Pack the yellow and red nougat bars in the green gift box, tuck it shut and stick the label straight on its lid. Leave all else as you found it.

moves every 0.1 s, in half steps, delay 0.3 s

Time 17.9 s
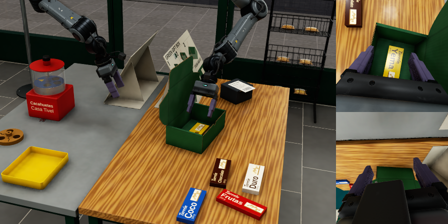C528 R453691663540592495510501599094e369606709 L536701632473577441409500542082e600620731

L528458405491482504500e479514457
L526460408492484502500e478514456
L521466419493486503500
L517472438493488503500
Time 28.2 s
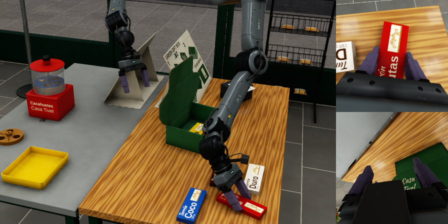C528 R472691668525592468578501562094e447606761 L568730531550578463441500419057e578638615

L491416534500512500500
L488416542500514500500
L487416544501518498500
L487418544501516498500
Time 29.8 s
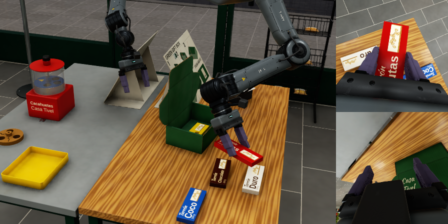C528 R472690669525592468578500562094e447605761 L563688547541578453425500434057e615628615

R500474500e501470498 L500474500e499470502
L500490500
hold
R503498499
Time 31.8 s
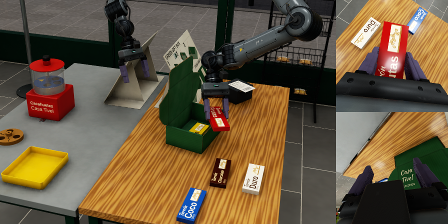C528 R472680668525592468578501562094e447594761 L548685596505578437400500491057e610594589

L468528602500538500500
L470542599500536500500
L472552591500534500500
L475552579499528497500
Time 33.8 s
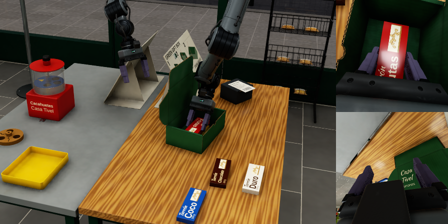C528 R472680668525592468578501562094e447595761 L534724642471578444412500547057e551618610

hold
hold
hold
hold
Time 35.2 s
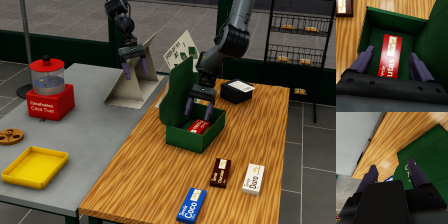C528 R473675666524591466588494547063e447595760 L534707641471579446412500547078e560613600

R509456470505552480462 L510434434522494495500
R509456470506552478500 L511434432522494495500e595406460
R507456469506552478500 L509432431522494495500
R508458472505552477500 L511432432522494495500
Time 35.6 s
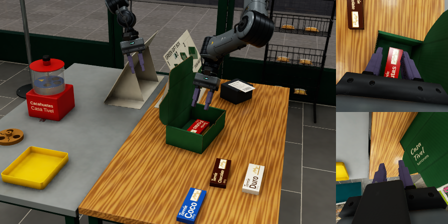C528 R474667660523589461597481513023e448596759 L536690628476587457410496543040e574595583

R508456472505552477500 L510432434522492495500
R508456472505552477500 L510434434522492495500
R507458469505550477500 L510434434523494493500
R508458472506548475500 L512432435523494493500
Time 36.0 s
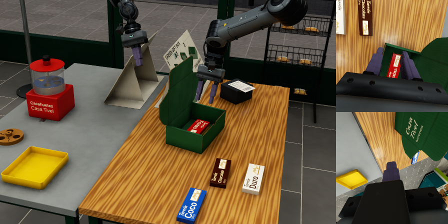C528 R476657653521587456590465473000e449597756 L538675613481594471408493538040e595574576

R505460473503544476500 L510430434522494495500
R505466477503540480500 L510432434522494495500
R504472482503534483500 L509432435522494495500
R503476483501526487500e496490488 L508434437522494495500
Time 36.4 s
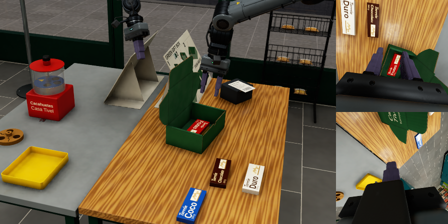C528 R478646646519585451561451438000e450598751 L541658596487599489405491531040e614556580

R502484489502520489500e493484493 L507444446519494495500
R501488494502514492500e493484493 L507458462515496495500
Re495490497 L504478479508498498500
hold
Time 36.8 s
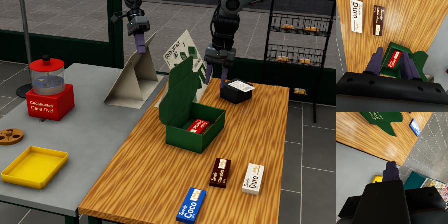C528 R479641642517584448540446426000e450597748 L543645583490599503404490525040e619552582

R502502501500500500500
R500500500
hold
hold
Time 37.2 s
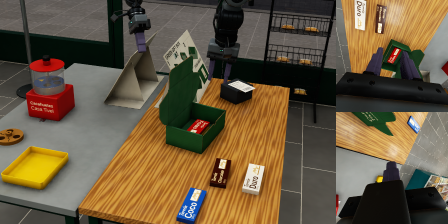C528 R479639642517584448534445423000e449595747 L544639578491599510403489523040e620552582

B499500497
B495503487
B488506472
B482510458
B478513447
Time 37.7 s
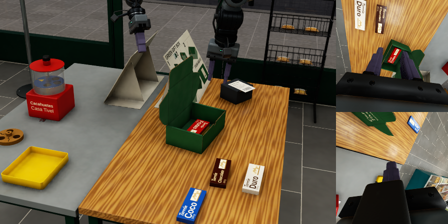C528 R479639642517584448533445423000e450595748 L544639578492599510403489523040e619552582

B475515438
B472516432
B471517429
B471517429
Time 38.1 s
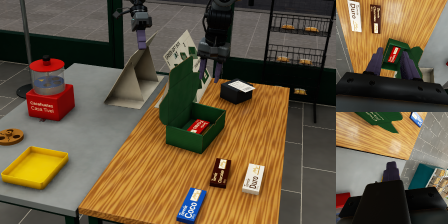C528 R479639652511584446524445420000e462595760 L536639581493599511407489534040e611552576

B473516433
B476515440
B480512450
B484509462
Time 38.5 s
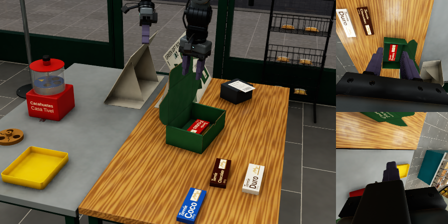C528 R481639669499584445506445417000e488595779 L522639587495599512416490553040e594552567

B490506475
B496502489
hold
hold
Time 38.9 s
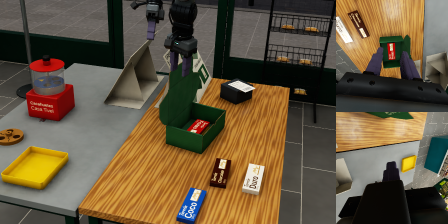C528 R486639682490584446492445417000e512595789 L512639595498599513426490567040e579552562

hold
hold
hold
R514510508497512493500 L498506511506498494500
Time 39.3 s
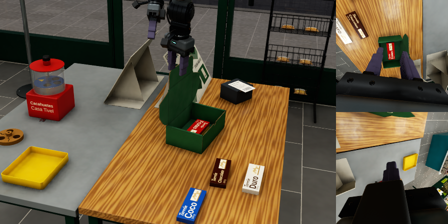C528 R486639682489584446492445417000e512595789 L511639595498599513427489567040e579552562

R528520515494524487500 L494510522512496488500
R544530524491536480500 L490514531517494484500
R552538530487548476500 L488516535520492482500
R565548535484556469500 L491518537521492480500
R574552540481562462500 L490518539520492479500
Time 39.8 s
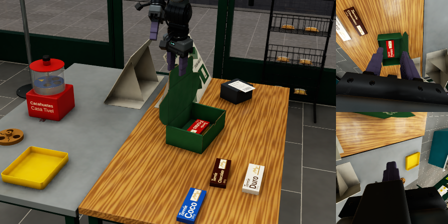C528 R489641684488583445481444419000e515598792 L511640598502598517425490566040e576553562

R574554543479564461500 L488518539520494479500
R574554543479564461500 L486516538521494480500
R575554541477564460500 L489516538521492480500
R575554541477562460500 L490516536521492480500
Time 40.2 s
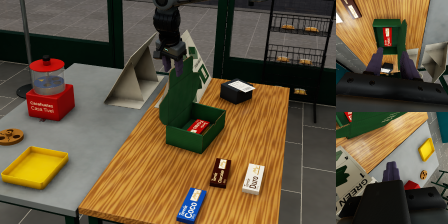C528 R503651692484580442438446443000e531610804 L508644605514593533420491560040e565557563

R574554543476560459500 L489516538520492482500
R571552541475556461500 L486516538520492482500e454518518
R562544536479550466500 L488516535520492482500e455512520
R549536530482542472500 L487512529518494483500e459510522
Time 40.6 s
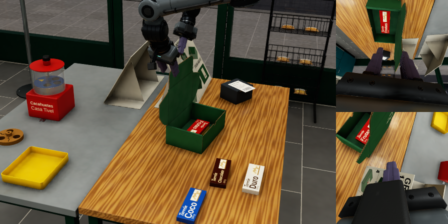C528 R520663701478576438407465490000e557618818 L506648614526584549416494554040e555562566

R534528521486530480500 L491508523513496487500e466508517
R524518515492520486500 L491504518510496492500e477506511
R512508507495510492500 L495502509
hold
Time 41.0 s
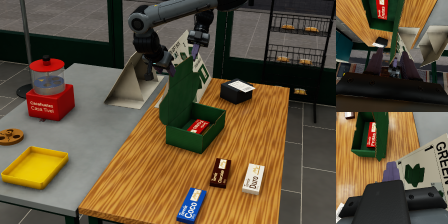C528 R535674710473571435406494533000e582615828 L502651622534570563412499548040e543566572

L501500498500500500500
L501500498
hold
hold
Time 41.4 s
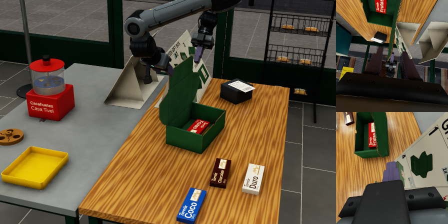C528 R537676712472571435408500540000e584614829 L502652624535567565412500547040e542566572

R495518481 L511522521
R491538462 L522542541
R489544453 L526546546
R490544454 L522542541
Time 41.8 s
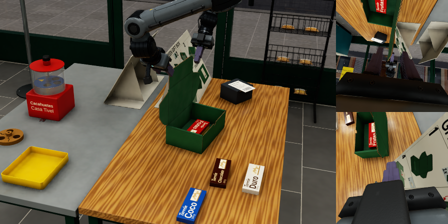C528 R536677710472571435408500539000e583616827 L503653626535567565412500547040e542567572

R495538459 L519538538500500500500
R499530467 L518534532
R499516483 L511520521
L503506507
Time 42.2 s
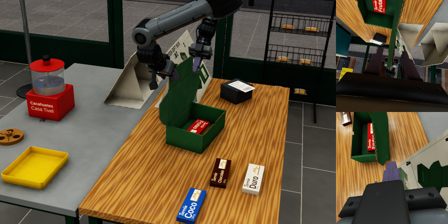C528 R534686701472571435408500539000e583623819 L507662634535567565412500547040e543571573

R500500500
L500500500500500500460
hold
hold
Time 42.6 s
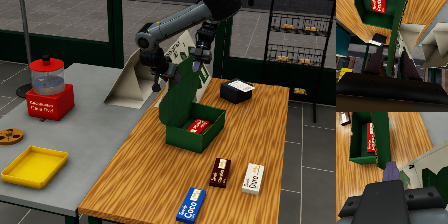C528 R534689698472571435408500539000e582626814 L509666638535567565412500547040e543573574

hold
hold
hold
hold
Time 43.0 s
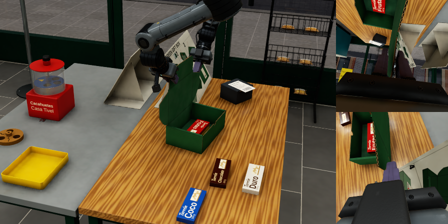C528 R534689698472571435408500539000e582626814 L509666638535567565412500547014e543573574

hold
R518500490
R538500481
R544500473
R539500470
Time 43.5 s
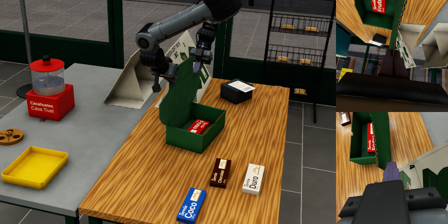C528 R535689697472571435408500539000e582626814 L509666638535567565412500547006e543573574

R535500465
R529498459 L500500500500498500500
R521498454e502516466
R514498450
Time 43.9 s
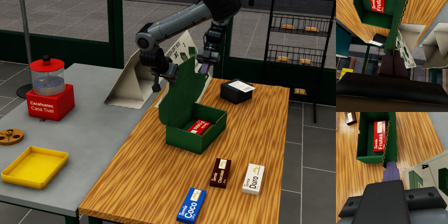C528 R544689692472571435408500539000e587627811 L509666638536567565412500548007e542573574

R504498448
R496498449
R488500455
R485500460
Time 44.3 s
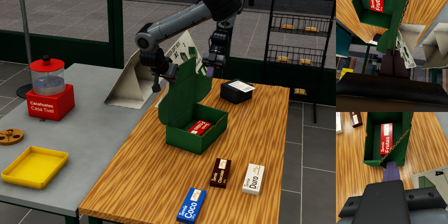C528 R548689682472571435408500539000e589631804 L509666638536567565412501548007e542573574

R483500466
R483500473500500500540
R491500485
hold
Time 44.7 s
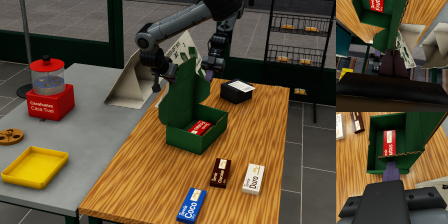C528 R545689672472571435408500539000e587634794 L509666638536567565412501548007e542573574

hold
hold
L500500500
hold
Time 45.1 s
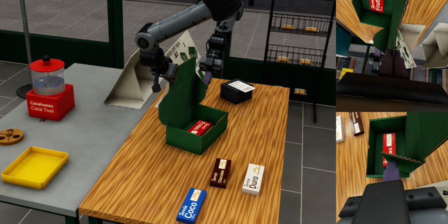C528 R544689669472571435408500539004e586635790 L509666638536567565412501548007e542573574

hold
R501496503
R510482525
R520462548
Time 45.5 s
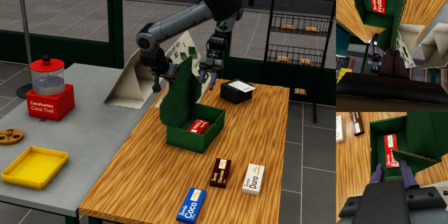C528 R544689669472571435408500539040e586635790 L509666638535567566412500547007e543573573

R521448562496500502500
R509436557492502505500
R483426539486506508500
R461420518479508508500
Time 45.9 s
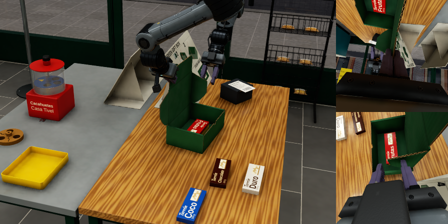C528 R547683677472571435408500539040e588634796 L509666638535567566412500547007e543573573

R450418509476508509500
R447424505478508510500
R454452491483506508500e480500502
R462484474490504505500
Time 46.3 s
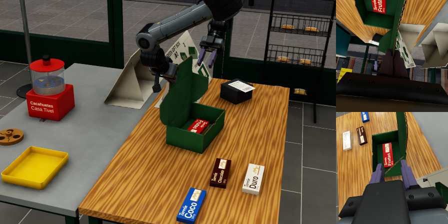C528 R542666684465560428410500544040e590628809 L509666638535567566412500547007e543573573

R471508463
R477522460
R479524461
R482522468
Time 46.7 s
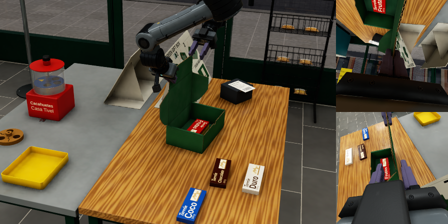C528 R532658681460551424412501547040e586628809 L509666638535567566412500547007e543573573

R491514480
R497504493
hold
R500500500499500502460 L500500500500500500523
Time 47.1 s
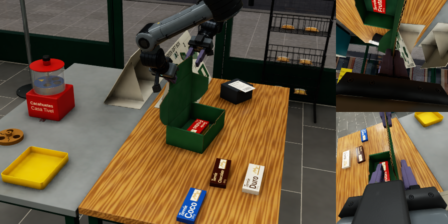C528 R528663673460550424412501547040e583632800 L509666638535567566412500547007e543573573

R500500500
hold
hold
hold
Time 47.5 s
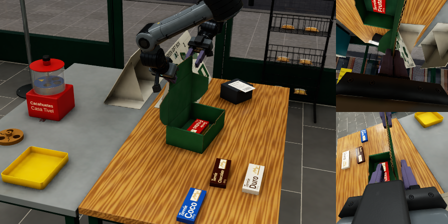C528 R528663673459550423412500547040e583633800 L509666638535567566411500546007e543573573

hold
hold
hold
hold
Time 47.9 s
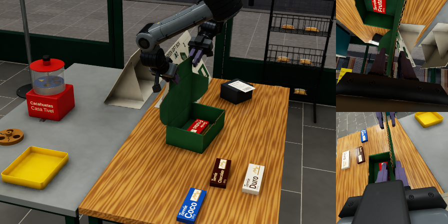C528 R528663673459550423412500547011e583633800 L509666638535567566412500547030e543573573

hold
L482496468
L461496437500502500470
L441510431497504501500
L432532442497504501500
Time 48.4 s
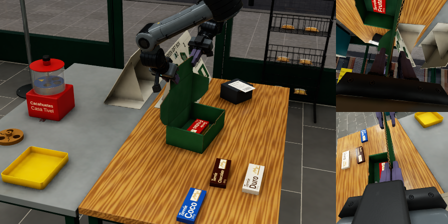C528 R528663673459550423412500547007e583633800 L509666637535567566412500547030e543573573

L426552460496506502500e406514576
L431566472493508503500e401518597
L461574479494508506500
L502578482495506504500
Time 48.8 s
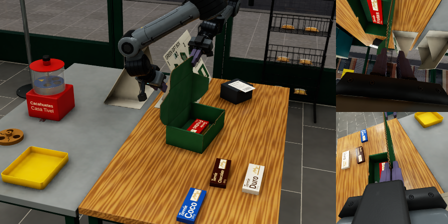C528 R528663673459550424412500547007e583633800 L496670623536568564413500548017e533575580

L530564481
L537538482
L539516479
L540506477
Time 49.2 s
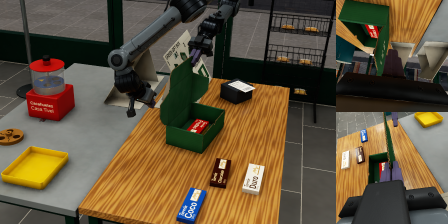C528 R528663673459550424412500547007e583633800 L492687618538570560415500553000e519583597

R504500498505500510500 L544502482
R507502497513500522500 L548500487
R512502496516500528500 L550500495
R510504495518502532500 L549500504
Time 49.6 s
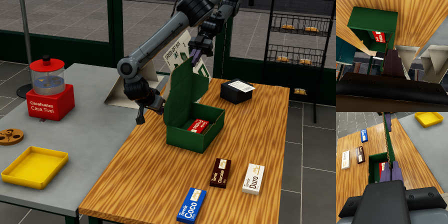C528 R528663673459550424412499547007e583633800 L499689614537571560415500553000e524583592

R509504494520504533500 L546500514
R509506494520504536500 L544500520
R506508494520504536500 L540500527
R506510494521504534500 L535498531
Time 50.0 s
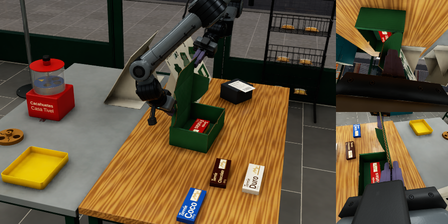C528 R531663672449548428414475544007e586634797 L509689614537571559415500553000e532581583

R504510493521504534500 L529498534
R504512493520504536500 L522500532
R504514493520504536500 L518500532
R503514495521504534500 L514500527
